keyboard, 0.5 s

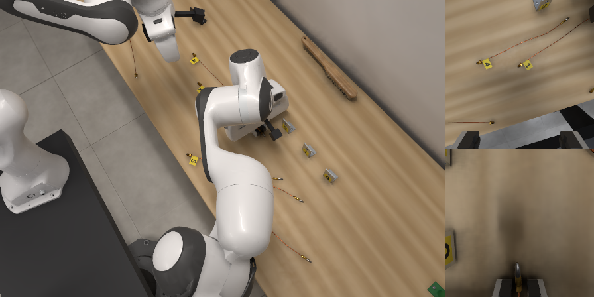R 36 939 469, 14 97 -22, -84 0 -54, 15. L -201 743 644, 9 100 -1, 25 -3 -97, 80. Camera 954, -7 91 40, 100 8 0

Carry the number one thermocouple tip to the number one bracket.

R> x15
